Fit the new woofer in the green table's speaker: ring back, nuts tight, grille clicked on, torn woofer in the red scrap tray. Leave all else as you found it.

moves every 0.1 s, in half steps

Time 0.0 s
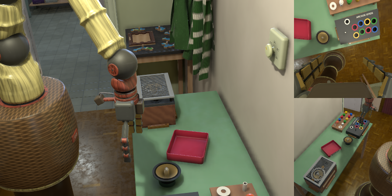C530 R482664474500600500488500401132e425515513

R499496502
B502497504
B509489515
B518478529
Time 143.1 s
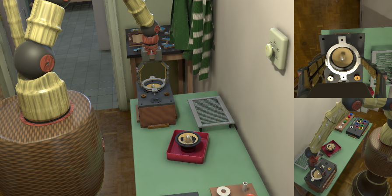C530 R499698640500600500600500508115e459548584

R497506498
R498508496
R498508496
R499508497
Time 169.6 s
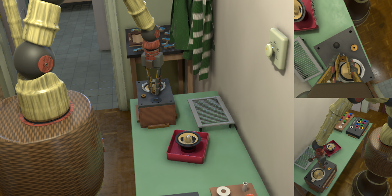C530 R500696623500600500409500541022e460542575

R499496497500532500500
hold
R497496498
hold
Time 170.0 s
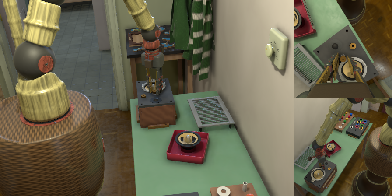C530 R500696623500600500412500547032e460542575

hold
hold
R499496497500454500500
R499496497500406500500
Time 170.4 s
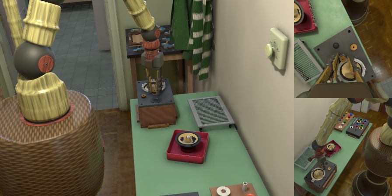C530 R500696623500600500404500529032e460542575

R499496497500380500500
R497496498500380500500
R497496498500380500500
R498496499500378500500
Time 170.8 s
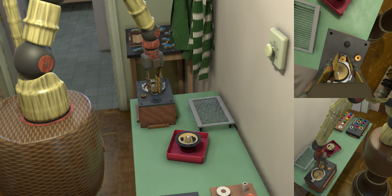C530 R500696623500600500414500449032e460542575

R499496497500378500500
R499496497500378500500
R498496496500378500500
R498496496500378500500
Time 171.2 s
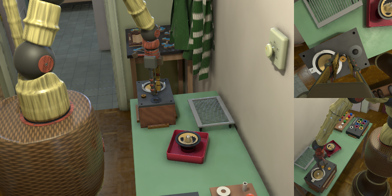C530 R500696623501600500481500402032e460542575

R499496497500380500500
R499496497499380502500
R498498499499380502500
R498498499500378500500
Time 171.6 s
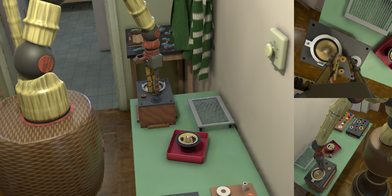C530 R500696623500600499559500420032e460542575

R498496499500378500500
R498494496500378500500
R498496496500380500500
R498498496502380501500
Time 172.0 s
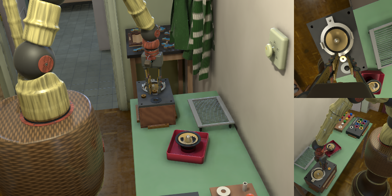C530 R500696623500600500599500490032e460542575

R498496499500378500500
R498496499500378500500
R498496499500378500500
R499496497500380500500
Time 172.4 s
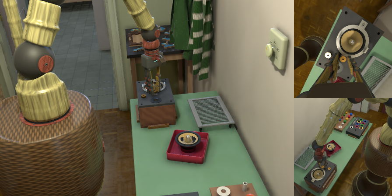C530 R500696623500600500574500567032e460542575

R499496497500380500500
R499496497500380500500
R497496498500378500500
R498496499500378500468
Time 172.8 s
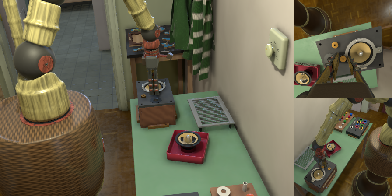C530 R500696623500600500500500600032e460542575

R497496498500378500500
R498496496500386500500
R498496496502426501500
R499496497502468501500
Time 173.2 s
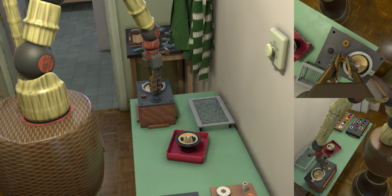C530 R500696623500600500440500580022e460542575

hold
hold
hold
hold
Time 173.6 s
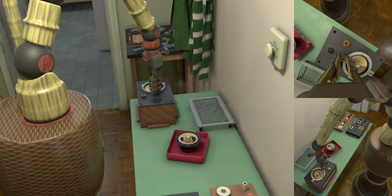C530 R500696623500600500439500579021e460542575

R499496497498548499500
R499496497498594499500
R499496497500620500500
R498496496500622500500
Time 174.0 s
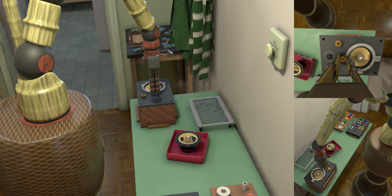C530 R500696623500600500495500600021e460542575

R498496496498622499500
R498496496500622500500
R498496496500622500500
R498496496500622500500
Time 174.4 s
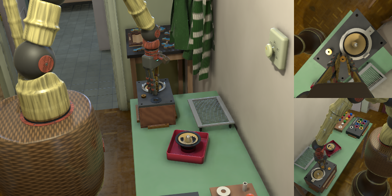C530 R500696623500600500571500570021e460542575

R498496496500622500500
R498496496500620500500
R498496496500620500500
R498496496500622500500
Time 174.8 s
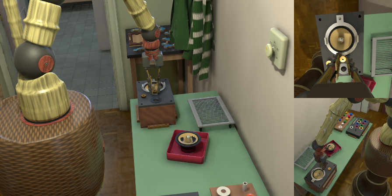C530 R500696623500600500600500494021e460542575

R497496498500622500500
R497496498500622500500
R497496498500620500500
R497496498500622500500
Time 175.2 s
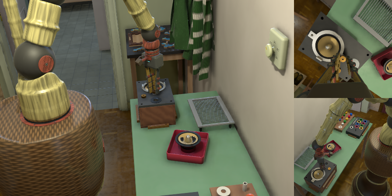C530 R500696623500600500563500422021e460542575

R497496498500622500500
R497496498500622500500
R498496499500620500500
R498496499500620500500
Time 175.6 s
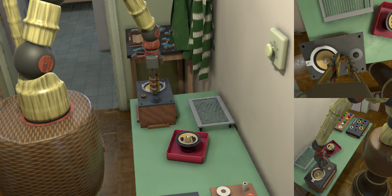C530 R500696622500600500485500401021e460542575

R498496499500622500500
R498496499500622500500
R498496499500622500500
R498496499500622500500
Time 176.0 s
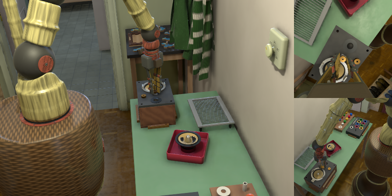C530 R500696623500600500416500446021e460542575

R498496499500622500500
R498496499500620500511
R499496497500620500500
R499496497500614500500
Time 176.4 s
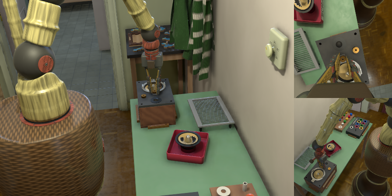C530 R500696623500600500403500525023e460542575

R499496497500576500500
R499498497500532500500
hold
hold
R497496498
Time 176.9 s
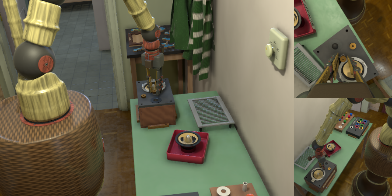C530 R500697623500600500412500547032e460542575

hold
hold
hold
R499488497500484500500
R499478497500468500500
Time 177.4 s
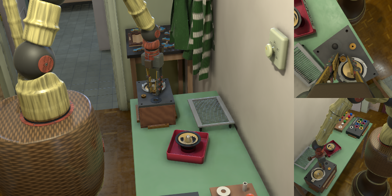C530 R500696623500600500410500544032e460542575

R495462497500460500500
R487456494500460500510
R473464489500458500500
R459484482500458500500
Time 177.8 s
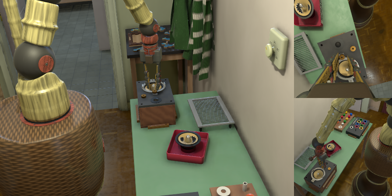C530 R498689622500600500401500517032e457536572

R447500479500458500500
R448504480500462500500
R459504482500470500500
R473500487500478500500
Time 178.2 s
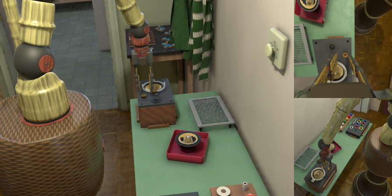C530 R488690618501600500400501491042e452534571

R486498493
R493498496499496502500
hold
hold
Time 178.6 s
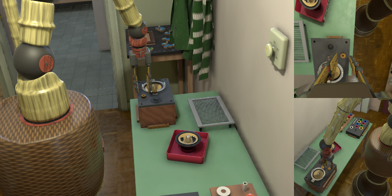C530 R487691618500600500401500486042e452534571

hold
R498504496500484500493
R498514496500468500500
R498526496500460500500
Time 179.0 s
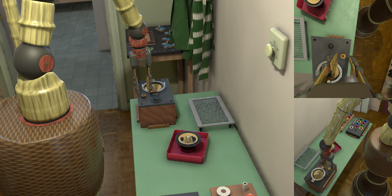C530 R487692617500600499403500476042e452535572

R499532497500460500500
R499528497503468499500
R498520499503470499500
R497508498500444500500
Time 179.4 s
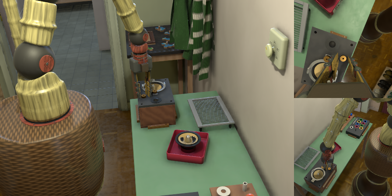C530 R487698617500600500412500453035e454539574

R497500498500408500500
R498496499500384500500
R499496497500378500500
R499496497500378500500
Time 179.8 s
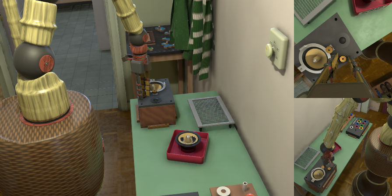C530 R486699617500600499464500407035e454539574

R499496497502380501500
R499496497502380501500
R499496497500378500500
R498496499500378500500
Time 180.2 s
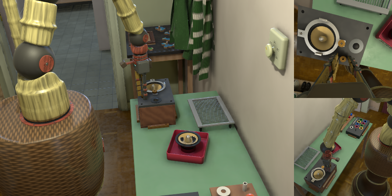C530 R487699617500600500544500410035e454539574

R498496499500378500500
R498496499500380500500
R499496497500380500500
R499496497500378500500
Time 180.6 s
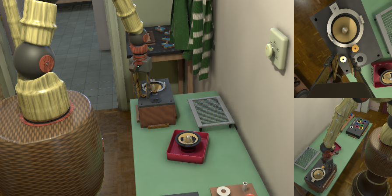C530 R487699618500600500596500473035e454539574

R499496497500378500500
R497496498500378500500
R497498498500380500482
R498498499500380500500
